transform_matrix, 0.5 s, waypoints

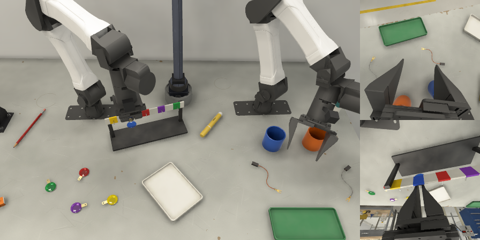R 180 -151 103, 21 5 -98, -27 96 0, 8. L 322 331 108, 55 -34 -76, -53 -85 0, 75. Camera 741 -18 743, -65 2 -76, 3 100 0
right matrix: -0.941 -0.266 0.208 0.180 -0.261 0.964 0.053 -0.151 -0.215 -0.004 -0.977 0.103; gripper: 0.008
left matrix: 0.643 -0.531 0.552 0.322 -0.406 -0.848 -0.342 0.331 0.649 -0.004 -0.761 0.108; gripper: 0.075

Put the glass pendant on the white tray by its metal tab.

right matrix: -0.934 -0.261 0.242 0.186 -0.254 0.965 0.063 -0.150 -0.250 -0.002 -0.968 0.105; gripper: 0.004
